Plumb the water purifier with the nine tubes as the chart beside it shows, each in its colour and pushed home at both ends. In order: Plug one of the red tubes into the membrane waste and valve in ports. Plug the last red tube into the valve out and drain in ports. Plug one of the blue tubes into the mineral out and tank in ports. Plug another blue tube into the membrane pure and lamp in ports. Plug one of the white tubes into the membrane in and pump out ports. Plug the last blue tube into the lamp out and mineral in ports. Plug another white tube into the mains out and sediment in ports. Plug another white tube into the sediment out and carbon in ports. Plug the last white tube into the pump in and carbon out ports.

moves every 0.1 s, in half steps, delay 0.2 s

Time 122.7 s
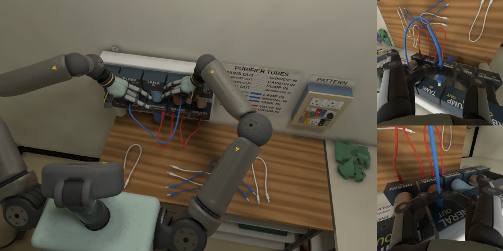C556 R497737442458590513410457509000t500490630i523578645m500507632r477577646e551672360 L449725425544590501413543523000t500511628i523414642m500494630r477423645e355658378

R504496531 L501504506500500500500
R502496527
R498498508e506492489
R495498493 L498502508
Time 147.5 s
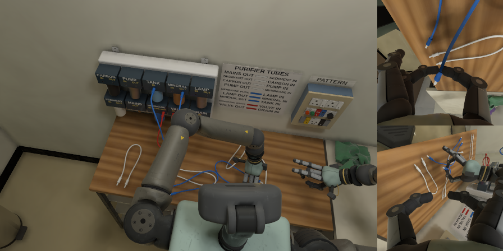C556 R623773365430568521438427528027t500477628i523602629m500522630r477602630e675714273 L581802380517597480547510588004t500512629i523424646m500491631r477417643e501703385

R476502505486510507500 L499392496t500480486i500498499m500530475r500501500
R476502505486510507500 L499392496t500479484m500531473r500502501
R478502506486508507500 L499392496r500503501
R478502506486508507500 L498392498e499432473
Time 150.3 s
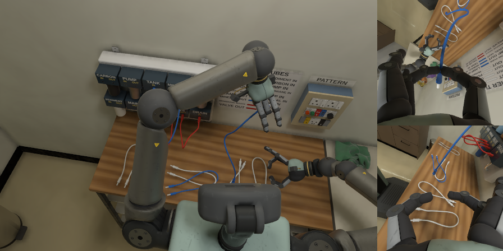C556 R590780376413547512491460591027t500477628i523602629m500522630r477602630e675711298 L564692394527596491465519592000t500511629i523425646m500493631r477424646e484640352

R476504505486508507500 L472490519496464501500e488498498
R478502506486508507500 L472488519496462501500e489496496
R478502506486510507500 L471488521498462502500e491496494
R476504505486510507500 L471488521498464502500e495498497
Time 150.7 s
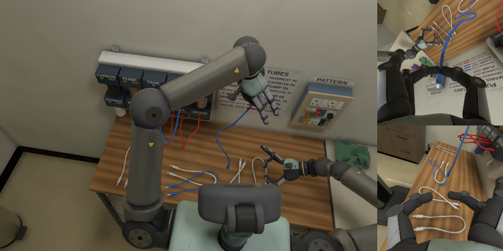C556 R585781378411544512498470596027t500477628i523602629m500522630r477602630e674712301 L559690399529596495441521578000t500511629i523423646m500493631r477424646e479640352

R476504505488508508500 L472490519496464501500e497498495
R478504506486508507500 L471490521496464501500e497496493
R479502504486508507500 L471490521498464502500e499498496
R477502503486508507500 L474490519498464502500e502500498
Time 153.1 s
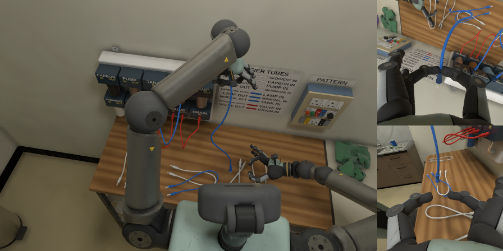C556 R571784383407533518521506598027t500477628i523602629m500522630r477602630e671719310 L541683415523597511403523499000t500511629i523423646m500493631r477424646e478636347

hold
hold
hold
hold
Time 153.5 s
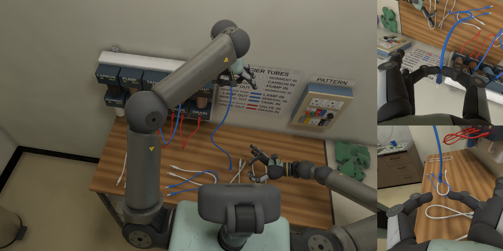C556 R571784383407533518521506598027t500477628i523602629m500522630r477602630e671719310 L541683415523597511403523499000t500511629i523423646m500493631r477424646e478636347

hold
hold
hold
hold
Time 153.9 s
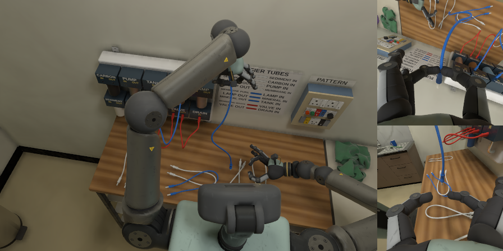C556 R571784383407533518521506598027t500477628i523602629m500522630r477602630e671719310 L541683415523597511403523499000t500511629i523423646m500493631r477424646e478636347

hold
hold
hold
hold
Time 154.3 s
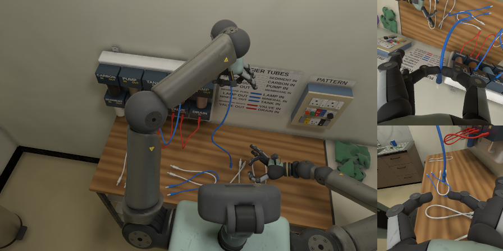C556 R571784383407533518521506598027t500477628i523602629m500522630r477602630e671719310 L541683415523597511403523499000t500511629i523423646m500493631r477424646e478636347

hold
hold
hold
hold
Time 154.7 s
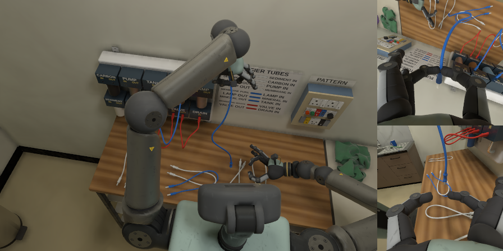C556 R571784383407533518521506598027t500477628i523602629m500522630r477602630e671719310 L541683415523597511403523499000t500511629i523423646m500493631r477424646e478636347

hold
hold
hold
hold
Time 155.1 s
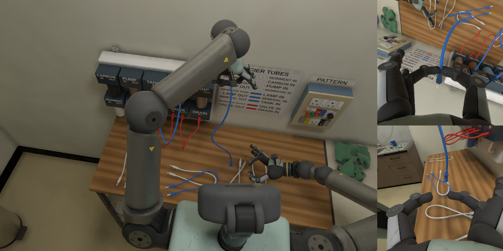C556 R571784383407533518521506598027t500477628i523602629m500522630r477602630e671719310 L541683415523597511403523499000t500511629i523423646m500493631r477424646e478636347

hold
hold
hold
hold
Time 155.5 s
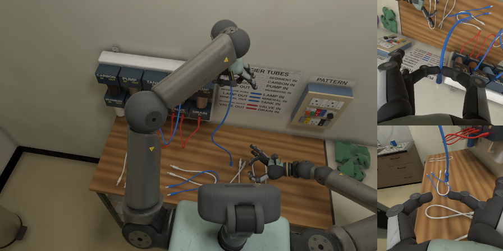C556 R571784383407533518521506598027t500477628i523602629m500522630r477602630e671719310 L541683415523597511403523499000t500511629i523423646m500493631r477424646e478636347

R484500507499500506500
R472502519499500512500
R460504526498502518500
R455504531498502520500
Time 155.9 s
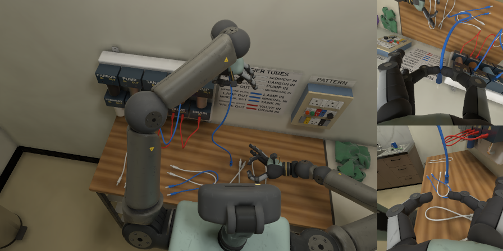C556 R569784384406530517520507598027t500477628i523602629m500522630r477602630e671720311 L541683415523597511403523499000t500511629i523423646m500493631r477424646e478636347

R460504524498502518500
R472502517499502512500
R486500507
R494498501500500502500
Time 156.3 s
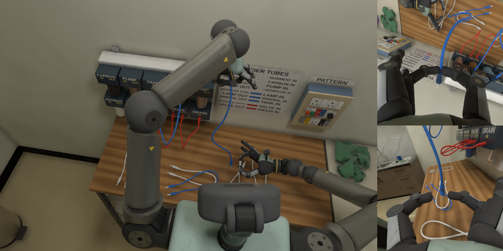C556 R560785390403517518520511597027t500477628i523602629m500522630r477602630e667728319 L541683415523597511403523499000t500511629i523423646m500493631r477424646e478636347

hold
hold
hold
hold
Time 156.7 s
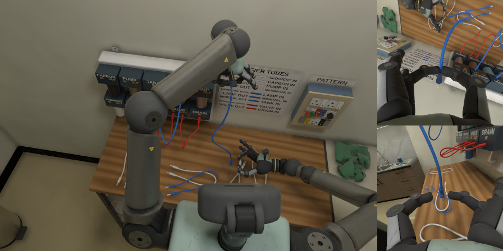C556 R560785391403516518520512597027t500477628i523602629m500522630r477602630e665730321 L541683415523597511403523499000t500511629i523423646m500493631r477424646e478636347

R485500505
R471500510
R467502510500502498500
R470504506t500501500m500499500e484504525
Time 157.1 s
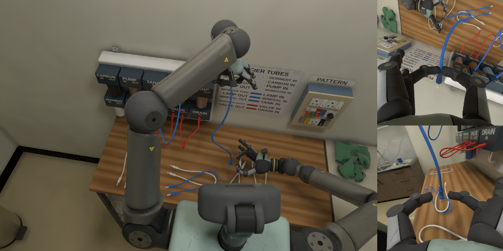C556 R557785392403516518520512597027t500477628i523602629m500522630r477602630e665730322 L541683415523597511403523499000t500511629i523423646m500493631r477424646e478636347

R477502503t500503500i500500501m500498500
R485500501t500505499i500498502m500494498r500498501
R492500498t500500501i500500501m500499500r500501499
Rt500499501
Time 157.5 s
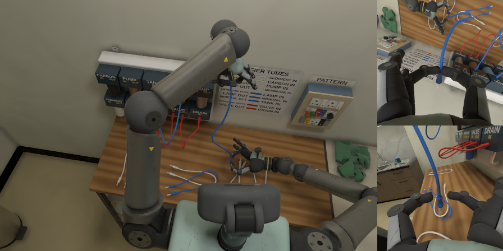C556 R552786394403516519521511597024t500478628i523603629m500521630r477602630e662731326 L540683415523597511403523499000t500511629i523423646m500493631r477424646e478636347

Ri500501499
Rt500501500m500499501
Rt500505500m500496501
hold
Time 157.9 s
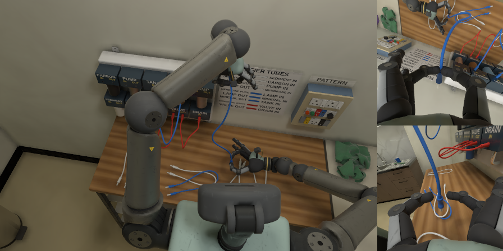C556 R552786394403516519521511597023t500479629i523602629m500520630r477601631e662731326 L541683415523597511403523499000t500511629i523423646m500493631r477424646e478636347

Rt500505500m500495500
Rm500495500
Rt500503500m500495500
Rt500503500m500495500
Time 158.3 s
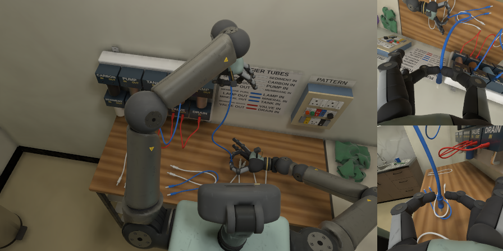C556 R552786394403517519521511597014t500483629i523602629m500515631r477601631e662731326 L541683415523597511403523499000t500511629i523423646m500493631r477424646e478636347

Rt500504500m500495500
Rt500504500m500495500
Rt500500499m500499499
Rt500507496i500497502m500488493r500500499
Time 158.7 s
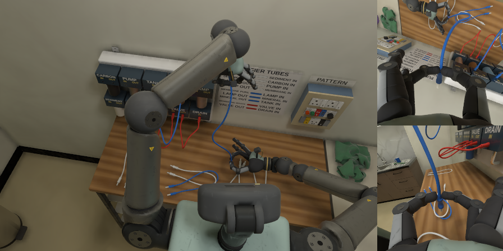C556 R552786394403517519521511597006t500486630i523603629m500510631r477601631e662731326 L541683415523597511403523499000t500511629i523423646m500493631r477424646e478636347

Rt500514490i500494505m500478484r500497502
Rt500519487i500494505m500472477r500494505
Rt500518487i500494505r500494504
Rt500516489i500494505m500475480r500495503
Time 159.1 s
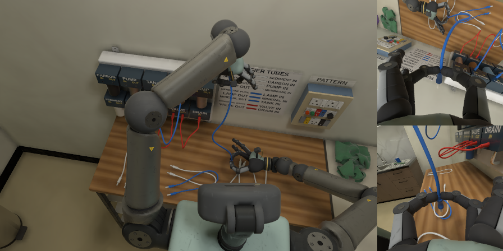C556 R552786394403517519521511597001t500488628i523599632m500507630r477597634e662731326 L541683415523597511403523499000t500511629i523423646m500493631r477424646e478636347

Rt500513492i500493505m500479485r500495503
Rt500510495i500493504m500484490r500498502
Rt500509495i500493504m500485491
Ri500493504m500484490r500503498
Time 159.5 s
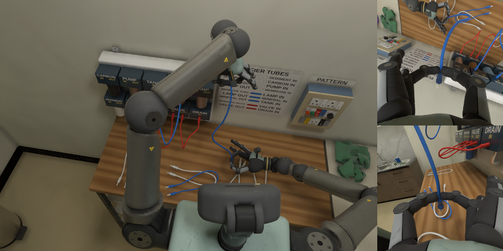C556 R552786394403517519521511597001t500489628i523591638m500507630r477586642e662731326 L541683415523597511403523499000t500511629i523423646m500493631r477424646e478636347

Ri500493504r500502499
Ri500493504r500499500
Ri500494503r500499500
hold
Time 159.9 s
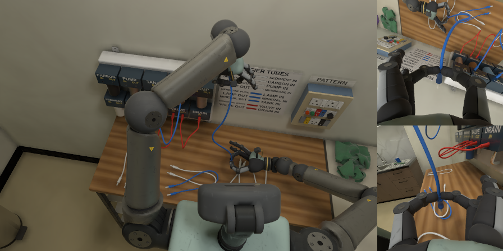C556 R552786394403517519521511597002t500488629i523583643m500508630r477588641e662731326 L541683415523597511403523499000t500511629i523423646m500493631r477424646e478636347

Rr500497502
Rr500495503
hold
Rr500499500
L493502494
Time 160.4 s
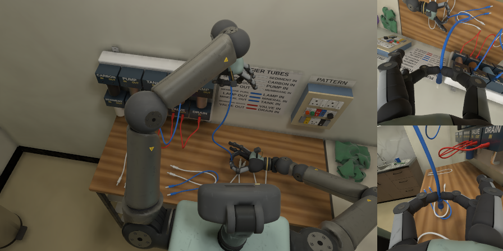C556 R552786394403517519521511597002t500488629i523578645m500508630r477584643e662731326 L541683415523597511403523499000t500511629i523423646m500493631r477424646e478636347

R494492501505496497500r500499500 L482518480500502498500
R487484505512492492500r500497501 L469536465501502496500
R476478507517490489500 L453552449502502492500
R472474508519488488500r500497501 L444564437502504490500t500488492i500499500m500519486r500498499
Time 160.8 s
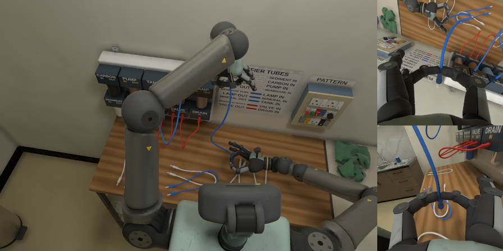C556 R552786394403517518520510598002t500488629i523578645m500508630r477582643e662731327 L540685413523597511403523500000t500511629i523423646m500493631r477424646e473637347

R473472511519486486500 L443570433502504490500t500489493m500518488r500499499
R477472512521486486500 L446572434500502490500t500487491m500521485e387552505
R480472510521486486500 L446574436500504492500t500485490m500523482
R478472510521486488500 L441574441499504494500t500483488m500526479r500499500
